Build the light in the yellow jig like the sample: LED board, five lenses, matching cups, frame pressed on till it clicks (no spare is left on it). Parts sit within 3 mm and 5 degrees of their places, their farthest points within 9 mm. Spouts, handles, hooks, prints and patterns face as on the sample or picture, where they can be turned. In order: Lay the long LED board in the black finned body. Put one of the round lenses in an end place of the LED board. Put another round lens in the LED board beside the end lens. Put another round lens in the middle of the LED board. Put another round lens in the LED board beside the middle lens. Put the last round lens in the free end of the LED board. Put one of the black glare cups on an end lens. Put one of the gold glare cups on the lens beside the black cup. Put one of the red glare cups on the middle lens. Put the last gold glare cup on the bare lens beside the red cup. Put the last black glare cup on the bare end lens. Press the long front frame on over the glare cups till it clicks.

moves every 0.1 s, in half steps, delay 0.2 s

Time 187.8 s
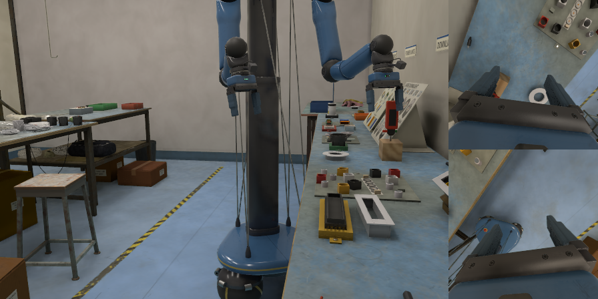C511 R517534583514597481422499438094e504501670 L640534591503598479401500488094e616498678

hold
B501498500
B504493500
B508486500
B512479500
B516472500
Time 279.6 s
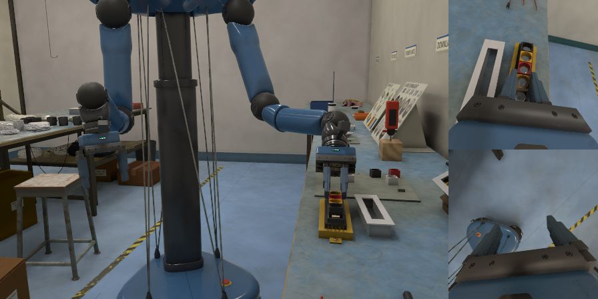C511 R419568492514597481421499438094e407536579 L561570464481561423403500524038e532527578

hold
L500496500
L500484500
L500468502
L505446510
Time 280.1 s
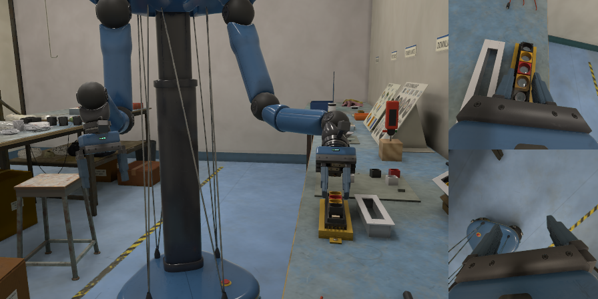C511 R419568492514597481421499438094e407536579 L561568464481561423403500524038e532527578

L512434521500498500500
L531452545500496500500
L548478571500496500500
L557494585500494500500
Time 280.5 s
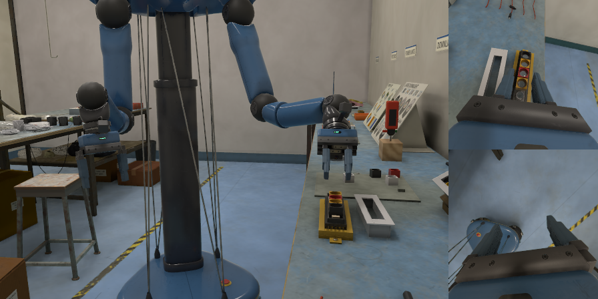C511 R419568492514597481421499438094e407536579 L565557469482561423403500523038e532528581

L559500586500494500500
L557500586500496500500
L557500585500496500500
L557500585500496500500
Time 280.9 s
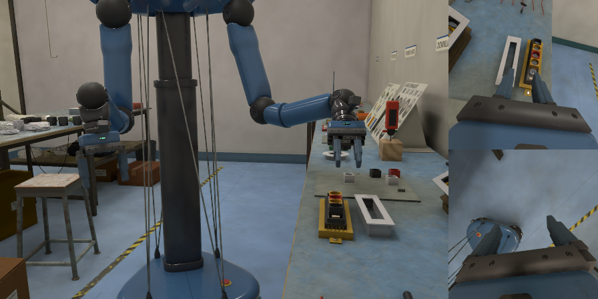C511 R420568492514597481421499438094e407536579 L578556489485561422402500519038e532531592

L557500586500496500500
L559500586500494500500
L557500585500494500500
L557500585500496500500
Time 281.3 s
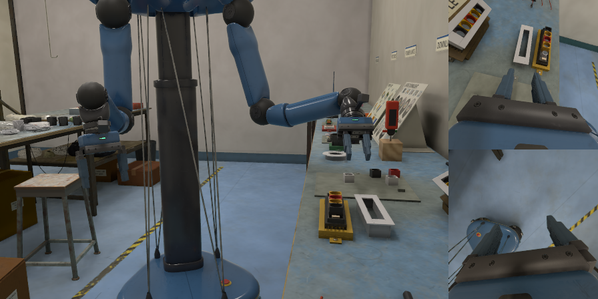C511 R419568492514597481421499438094e407536579 L591556508488561421401500515038e532533599

L559500586500496500500
L559500586500494500500
L557500585502494500500
L557504583502496500500
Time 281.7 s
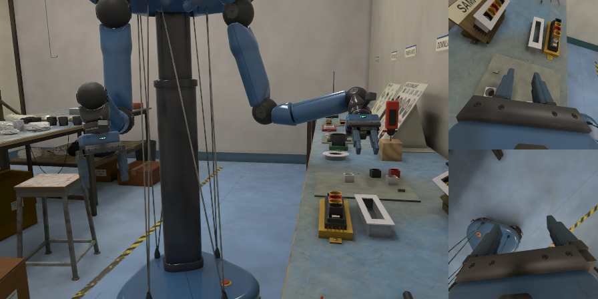C511 R419568492514597481421499438094e407536579 L604556527491560421401500511038e536532603

L555512579500496500500
L540532558500496500500
L522552534500496500500
L512554517500496500500
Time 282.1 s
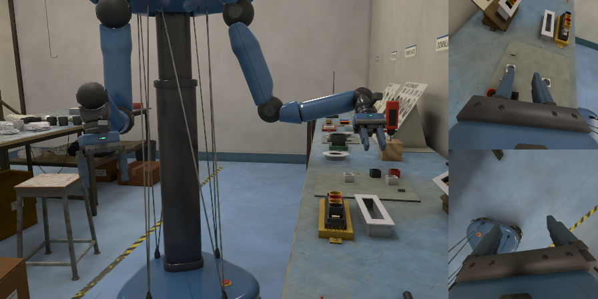C511 R420568492514597481421499438094e407536579 L615559544494560421400500508038e541531607

L505544508
L500532502
L500522500
L500512500
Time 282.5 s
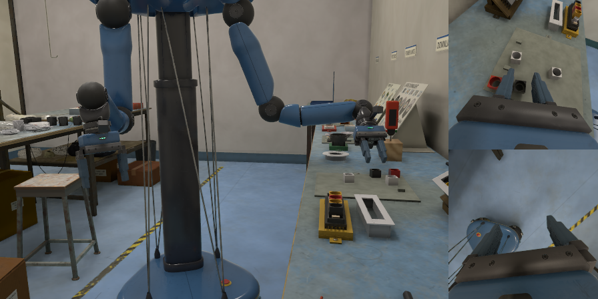C511 R419568492514597481421499438094e407536579 L617570546495560420400500506038e541531607

L500506500
hold
hold
hold
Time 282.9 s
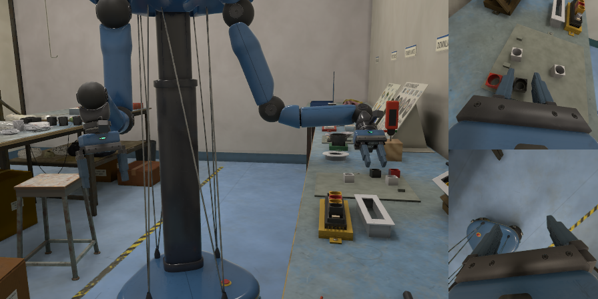C511 R419568492514597481421499438094e407536579 L617572546495560420400500506038e541531607

L500510500
L502520500500498500500
L502522500
L500516500
L500510500
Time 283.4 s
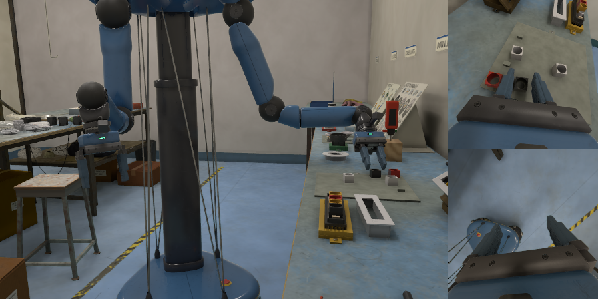C511 R419568492514597481421499438094e407536579 L617574546496560420400500506038e541531607

L500506502
hold
L500500500
hold
